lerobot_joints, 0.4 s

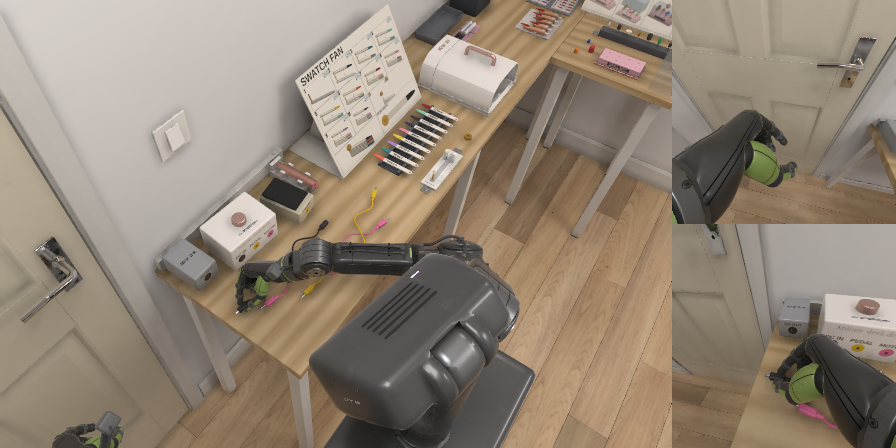R joints 19 43 -36 104 40 -43 58, 498 -152 29, 7 60 -80, 99 -13 0, 0, tips 16 35 124, 17 57 125, 6 44 64, -10 41 57, -21 41 52. L joints 19 59 -22 133 36 -70 92, 457 220 188, 28 -53 -80, -88 -47 0, 17, tips 15 -24 124, 15 -69 125, 6 -44 74, -10 -40 66, -21 -39 59. Torso joints 421. Base. Camera -6 221 1119, 34 -49 -80, -82 -58 1
{"right_j1.pos": 18.7, "right_j2.pos": 43.2, "right_j3.pos": -36.2, "right_j4.pos": 104.1, "right_j5.pos": 40.4, "right_j6.pos": -42.7, "right_j7.pos": 58.1, "right_grip.pos": 0, "right_thumb_x.pos": 15.9, "right_thumb_y.pos": 35.0, "right_thumb_z.pos": 124.1, "right_index_x.pos": 17.0, "right_index_y.pos": 56.8, "right_index_z.pos": 125.4, "right_middle_x.pos": 6.2, "right_middle_y.pos": 43.7, "right_middle_z.pos": 64.3, "right_ring_x.pos": -9.7, "right_ring_y.pos": 41.0, "right_ring_z.pos": 57.0, "right_little_x.pos": -21.4, "right_little_y.pos": 40.6, "right_little_z.pos": 51.7, "left_j1.pos": 18.8, "left_j2.pos": 59.2, "left_j3.pos": -21.6, "left_j4.pos": 133.5, "left_j5.pos": 36.4, "left_j6.pos": -70.0, "left_j7.pos": 91.6, "left_grip.pos": 18, "left_thumb_x.pos": 14.9, "left_thumb_y.pos": -24.4, "left_thumb_z.pos": 124.2, "left_index_x.pos": 15.1, "left_index_y.pos": -69.3, "left_index_z.pos": 125.3, "left_middle_x.pos": 6.2, "left_middle_y.pos": -43.7, "left_middle_z.pos": 74.0, "left_ring_x.pos": -10.2, "left_ring_y.pos": -40.0, "left_ring_z.pos": 65.9, "left_little_x.pos": -21.1, "left_little_y.pos": -39.2, "left_little_z.pos": 59.3, "t1.pos": 420.5, "forward.pos": 0.0, "left.pos": 0.0, "turn_left.pos": 0.0}

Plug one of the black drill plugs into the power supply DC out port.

{"right_j1.pos": 14.8, "right_j2.pos": 35.7, "right_j3.pos": -30.5, "right_j4.pos": 111.4, "right_j5.pos": 18.2, "right_j6.pos": -56.9, "right_j7.pos": 78.0, "right_grip.pos": 0, "right_thumb_x.pos": 17.0, "right_thumb_y.pos": 45.5, "right_thumb_z.pos": 121.3, "right_index_x.pos": 17.3, "right_index_y.pos": 47.1, "right_index_z.pos": 122.1, "right_middle_x.pos": 6.1, "right_middle_y.pos": 44.8, "right_middle_z.pos": 63.0, "right_ring_x.pos": -10.7, "right_ring_y.pos": 43.0, "right_ring_z.pos": 56.0, "right_little_x.pos": -21.1, "right_little_y.pos": 40.6, "right_little_z.pos": 51.7, "left_j1.pos": 18.9, "left_j2.pos": 59.2, "left_j3.pos": -21.6, "left_j4.pos": 133.4, "left_j5.pos": 36.4, "left_j6.pos": -70.0, "left_j7.pos": 91.6, "left_grip.pos": 18, "left_thumb_x.pos": 14.8, "left_thumb_y.pos": -24.5, "left_thumb_z.pos": 124.2, "left_index_x.pos": 14.4, "left_index_y.pos": -69.4, "left_index_z.pos": 125.4, "left_middle_x.pos": 6.3, "left_middle_y.pos": -43.7, "left_middle_z.pos": 73.1, "left_ring_x.pos": -10.3, "left_ring_y.pos": -40.1, "left_ring_z.pos": 65.3, "left_little_x.pos": -21.5, "left_little_y.pos": -39.2, "left_little_z.pos": 59.4, "t1.pos": 420.3, "forward.pos": 0.0, "left.pos": 0.0, "turn_left.pos": 0.0}
